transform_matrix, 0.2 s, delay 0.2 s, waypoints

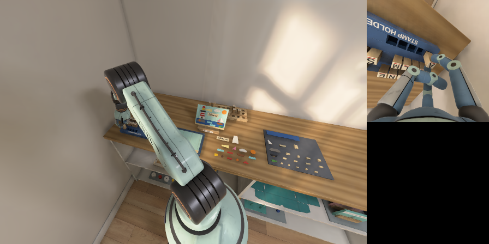R 547 -346 69, 24 -1 -97, 97 0 24, 26, tips 0 28 102, 15 8 150, -15 8 150. Base. Head -73 46. Camera -8 133 728, 20 -67 -72, -96 -28 0
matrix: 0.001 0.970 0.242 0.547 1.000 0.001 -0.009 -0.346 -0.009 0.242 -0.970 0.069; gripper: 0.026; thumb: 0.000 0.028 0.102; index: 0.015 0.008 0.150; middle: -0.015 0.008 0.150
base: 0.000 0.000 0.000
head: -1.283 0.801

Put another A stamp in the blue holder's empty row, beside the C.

matrix: 0.002 0.970 0.243 0.547 1.000 0.001 -0.009 -0.346 -0.009 0.243 -0.970 0.061; gripper: 0.012; index: 0.010 0.007 0.148; middle: -0.010 0.006 0.148
base: 0.001 0.000 0.000
head: -1.266 0.790
